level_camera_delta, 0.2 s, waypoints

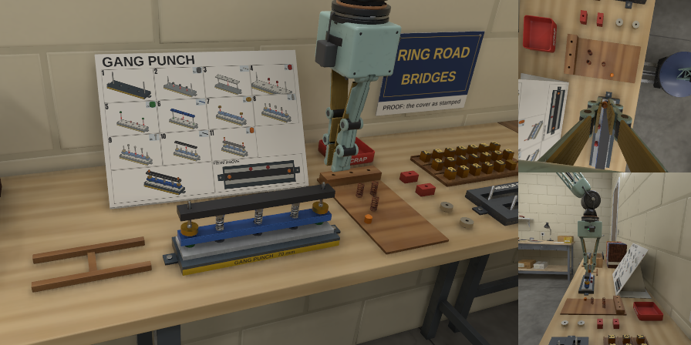R 164 379 775, 0 100 1, 35 1 -94, 13. Camera 533, 3 48 88, 100 -6 0

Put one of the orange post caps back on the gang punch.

R476508476499500501487
